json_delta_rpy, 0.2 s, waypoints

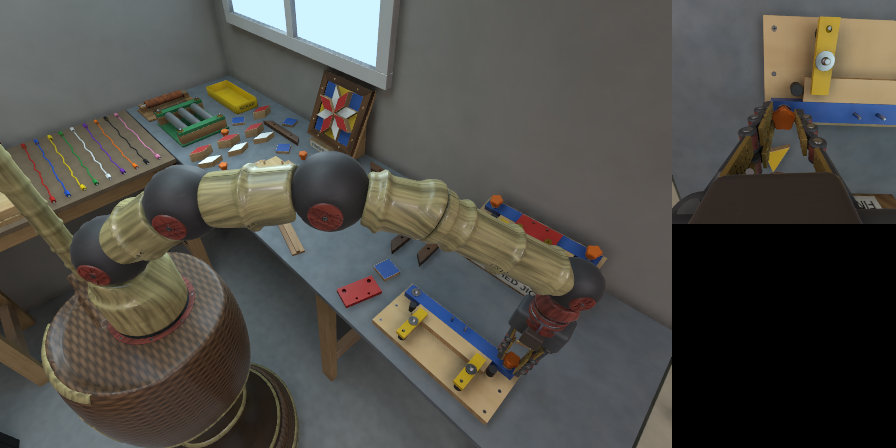R 498 -645 73, 1 0 -100, 0 100 0, 29. Base. Camera 3 -594 820, 51 48 -71, 68 -74 -1

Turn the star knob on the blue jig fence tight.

{"arm": {"position": {"x": 0.2, "y": -1.0, "z": 0.9}, "rotation": {"roll": 0.1, "pitch": 0.1, "yaw": -0.5}, "grip": 0.29}, "base": {"forward": 0.1, "left": 0.0, "turn_left": 0.0}}
